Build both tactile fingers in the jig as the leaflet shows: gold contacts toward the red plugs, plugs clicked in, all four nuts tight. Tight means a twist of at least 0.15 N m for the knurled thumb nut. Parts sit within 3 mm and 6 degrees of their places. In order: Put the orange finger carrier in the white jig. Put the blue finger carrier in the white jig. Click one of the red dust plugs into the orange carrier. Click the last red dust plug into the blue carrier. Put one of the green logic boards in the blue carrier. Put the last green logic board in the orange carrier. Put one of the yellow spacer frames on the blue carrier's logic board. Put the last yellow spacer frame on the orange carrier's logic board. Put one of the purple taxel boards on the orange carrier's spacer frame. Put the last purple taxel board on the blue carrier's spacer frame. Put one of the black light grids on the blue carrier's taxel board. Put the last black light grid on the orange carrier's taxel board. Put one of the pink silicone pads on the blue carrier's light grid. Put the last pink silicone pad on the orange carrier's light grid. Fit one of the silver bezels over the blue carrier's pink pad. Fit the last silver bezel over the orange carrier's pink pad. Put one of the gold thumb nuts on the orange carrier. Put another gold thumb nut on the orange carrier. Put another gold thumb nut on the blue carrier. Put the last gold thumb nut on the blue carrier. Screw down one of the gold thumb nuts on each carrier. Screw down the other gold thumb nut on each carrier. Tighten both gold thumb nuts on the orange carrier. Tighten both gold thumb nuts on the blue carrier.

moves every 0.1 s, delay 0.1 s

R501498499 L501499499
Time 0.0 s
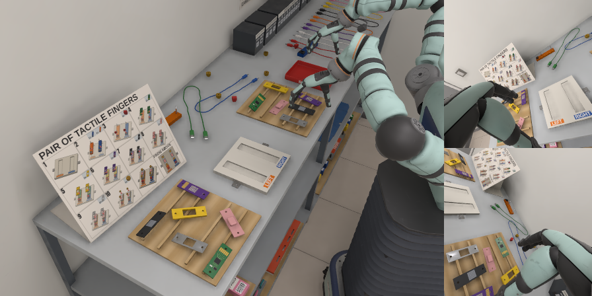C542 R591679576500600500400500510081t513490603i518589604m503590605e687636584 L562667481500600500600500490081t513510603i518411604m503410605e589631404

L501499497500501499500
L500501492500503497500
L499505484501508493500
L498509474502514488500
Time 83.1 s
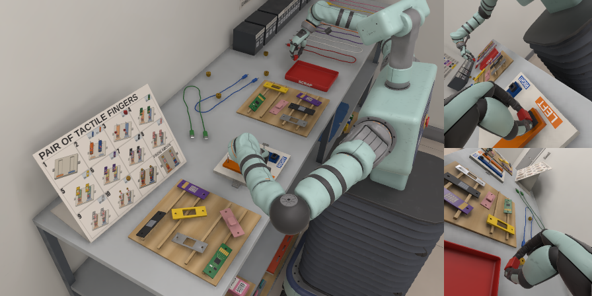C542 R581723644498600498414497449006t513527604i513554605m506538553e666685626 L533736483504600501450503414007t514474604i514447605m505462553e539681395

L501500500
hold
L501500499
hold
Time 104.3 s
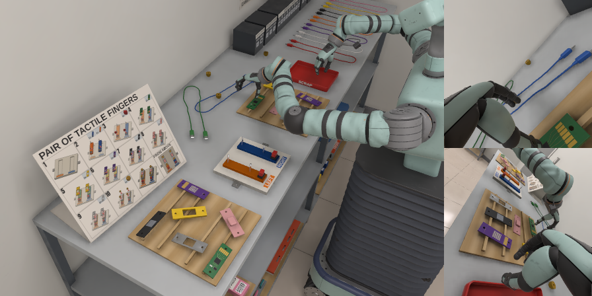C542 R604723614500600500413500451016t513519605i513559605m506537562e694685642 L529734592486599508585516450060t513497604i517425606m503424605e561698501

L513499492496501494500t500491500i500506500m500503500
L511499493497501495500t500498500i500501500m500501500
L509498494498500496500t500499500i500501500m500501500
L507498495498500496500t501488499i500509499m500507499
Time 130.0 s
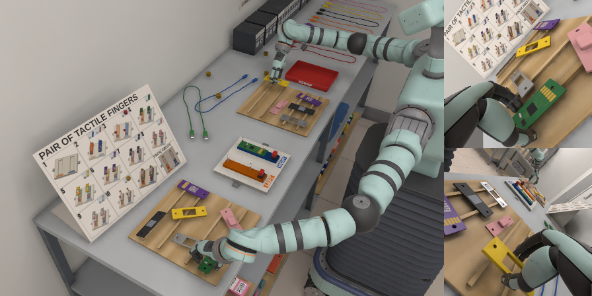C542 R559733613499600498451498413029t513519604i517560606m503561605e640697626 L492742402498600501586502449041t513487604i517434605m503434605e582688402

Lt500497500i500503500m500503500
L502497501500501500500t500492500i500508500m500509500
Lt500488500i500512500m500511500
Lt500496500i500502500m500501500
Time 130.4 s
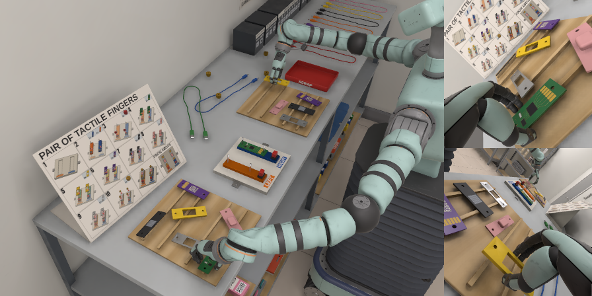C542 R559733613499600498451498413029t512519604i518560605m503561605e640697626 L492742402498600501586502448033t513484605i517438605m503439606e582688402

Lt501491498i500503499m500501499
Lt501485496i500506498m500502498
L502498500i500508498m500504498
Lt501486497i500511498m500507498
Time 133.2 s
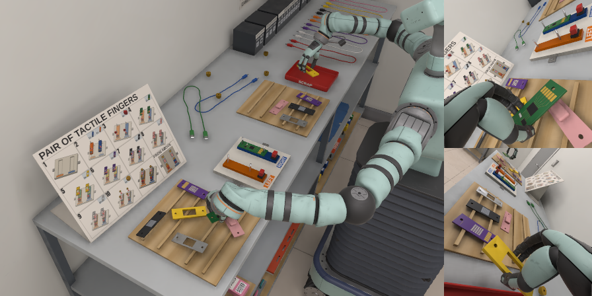C542 R592723619498600499414498449029t514519604i518560605m503560605e684690641 L499728436501600502542501409029t513482605i518440605m503440605e577684406

L508498538501517500500
L508498538501517500500
L509498537500517499500
L509498537500517499500
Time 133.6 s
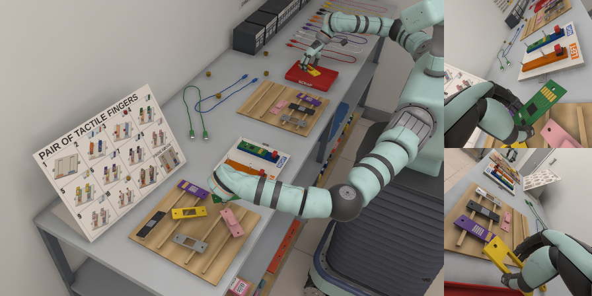C542 R592723619498600499414498449029t513519604i518560605m503561605e684690641 L502728453503600502517502401029t512481604i517440605m504439605e571688412

L509498538500517499500
L508498538500517500500
L508498537500517500500
L508498537501517499500
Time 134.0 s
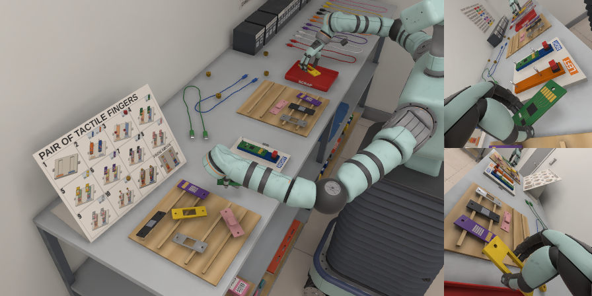C542 R592723619498600499414498449029t513519604i518560605m503561605e684690641 L505728469504600500490501400029t512481604i517440605m504439605e565692421

L508498537501517499500
L508497537500517500500
L509497536500517500500
L508499534500515500500
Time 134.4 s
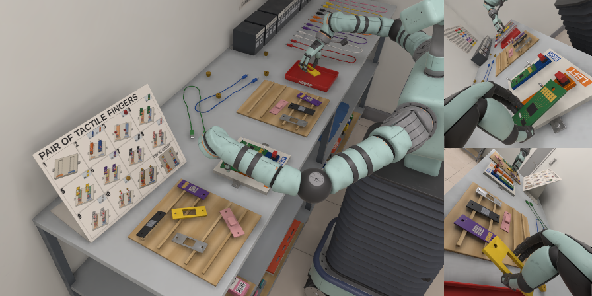C542 R592723619498600499414498449029t513519604i518560605m503561605e684690641 L508728486505600499464501407029t512481604i517440605m504439605e558694433

L506501527500512500500
L505502517500509500500t502485497
L503501508
L502499502500501500500
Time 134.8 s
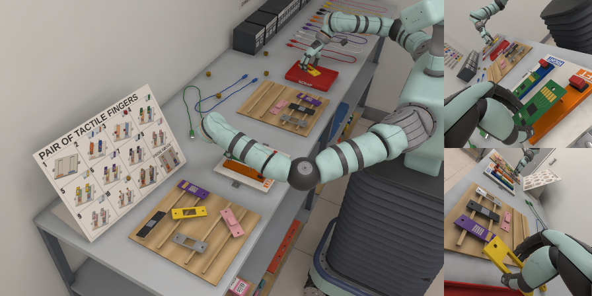C542 R592723620498600499414497449029t513519604i518560605m503561605e684690641 L511729496505600498449501414029t512481604i517440605m504439605e555695441

hold
L501498499
R501499500
L501501499501499501500
L501503499502499501500
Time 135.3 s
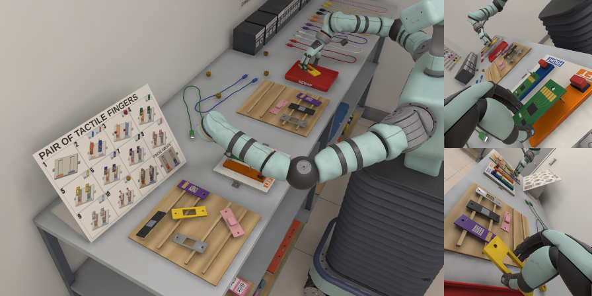C542 R592723620498600499414497449029t513519604i518560605m503561605e684690641 L511729496505600498449501414029t513481604i517440605m504440605e555695440

L502503499
L502502499
L502500500
L502499501
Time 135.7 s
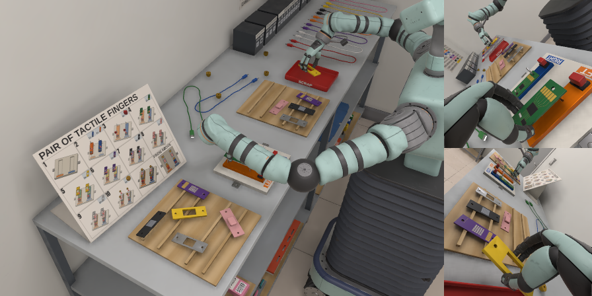C542 R592723620498600499414497449029t513519604i518560605m503561605e684690641 L511731496504600500450502414029t513481604i517440605m504440605e556696440

L502499500
L501499498
hold
L500499498
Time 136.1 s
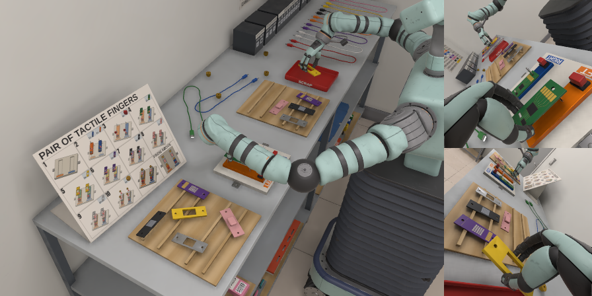C542 R593723620498600499414497449029t513519604i518560605m503561605e684690641 L511731496504600500450502414029t513481604i517440605m504440605e556696440

L499499500
L500499501
hold
L502499500
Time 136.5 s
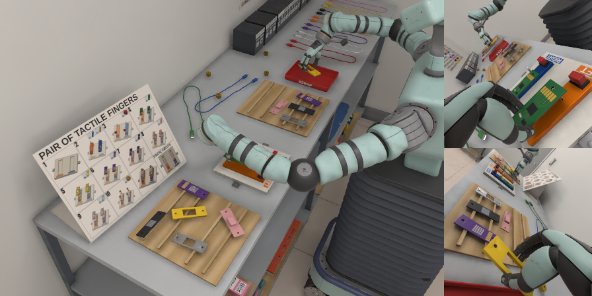C542 R592723620498600499414497449029t513519604i518560605m503561605e684690641 L510731496504600500450502414029t513481605i517440605m504440605e556696440

L502499499
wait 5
L502499499
hold
hold
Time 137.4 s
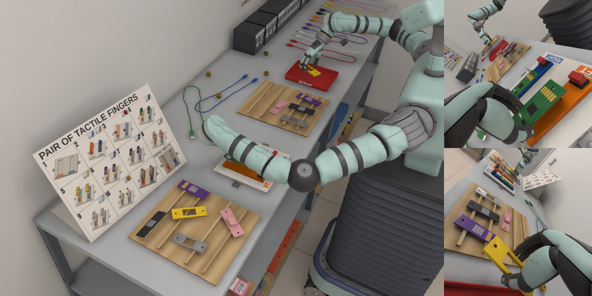C542 R592723620498600499414497449029t513519604i518560605m503561605e684690641 L511732496504600500450502414029t513481605i517440605m504440605e556696440

hold
L501500499
L501502499
L501503500
L501503500
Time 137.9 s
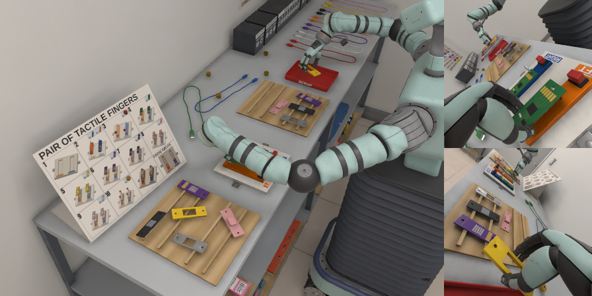C542 R592723620498600499414497449029t513519604i518560605m503561605e684690641 L511733496504600500450502414029t513482605i517440605m504440605e556697440

L501501500
L501500500
hold
L501499498
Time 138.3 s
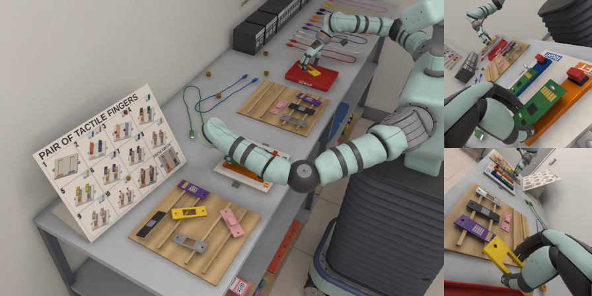C542 R592723620498600499414497449029t513519604i518560605m503561605e684690641 L510734496504600500450502414029t513482605i517440605m504440605e556697440

L501499499
L502499500
L502499499
Rt500515496i500491498m500495498 L501499498
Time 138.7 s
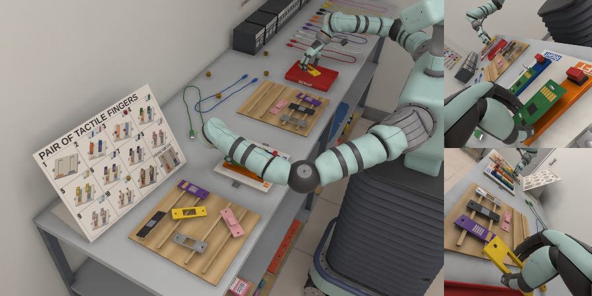C542 R592723620498600499414497449029t513519604i518560605m503561605e684690641 L511734496504600500450502414029t513481605i517440605m504440605e556698440

hold
L501499500
hold
hold
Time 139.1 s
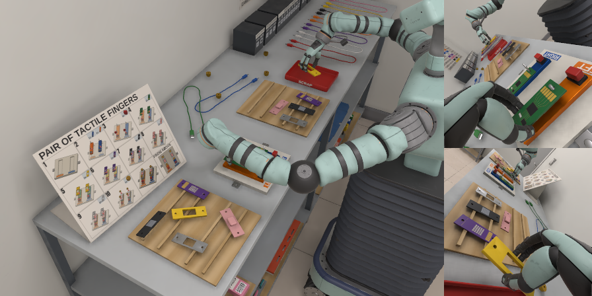C542 R592723620498600499414497449029t512519604i518560605m503561605e684690641 L510735496504600500450502414029t513481605i517440605m504440605e556698440

hold
L501501500
L501505500
L501506500
L501506500500501501500
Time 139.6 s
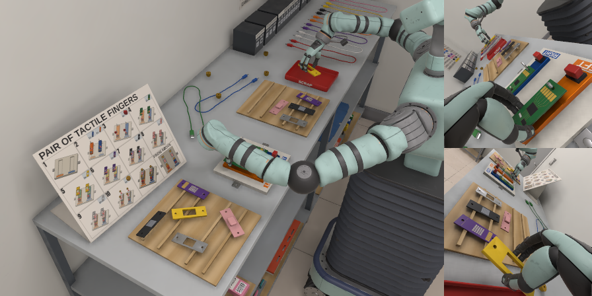C542 R592723620498600499414497449029t512519604i518560605m503561605e684690641 L510737496504600500450502414029t513481605i517440605m504440605e556699441

L502506500
L502505500
L501503500
L501502499
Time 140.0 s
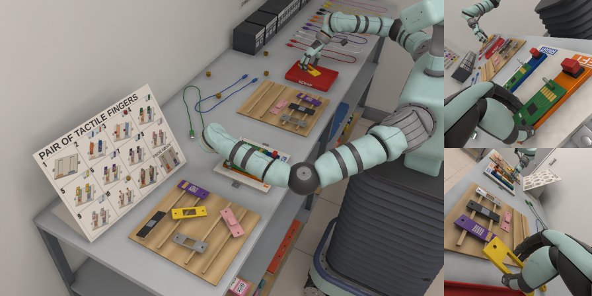C542 R592723620498600499414497449029t512519604i518560605m503561605e684690641 L510740496504600500449502414029t513482605i517440605m504440605e557700441

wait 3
Lt501492498i500505499m500503499
Lt500501500i500501500m500501500
Li500499500m500499500
Lt500501500i500498500m500498500
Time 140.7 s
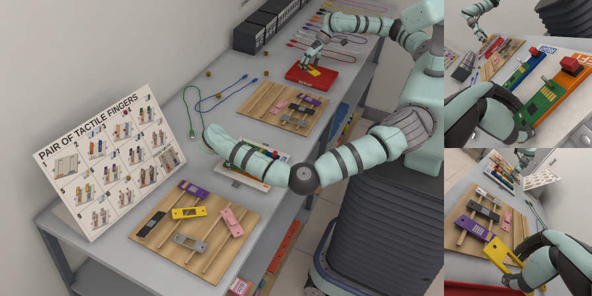C542 R592723620498600499414497449029t512519604i518560605m503561605e684690641 L510740496504600500449502414032t513484605i517439605m504439605e557701441

Rt502516496 Lt500501500i500497500m500497500
L501497499t500502500i500497500m500497500
L501490500500499500500t500505500i500495500m500496500
L501484500500497500500t500504500i500497500
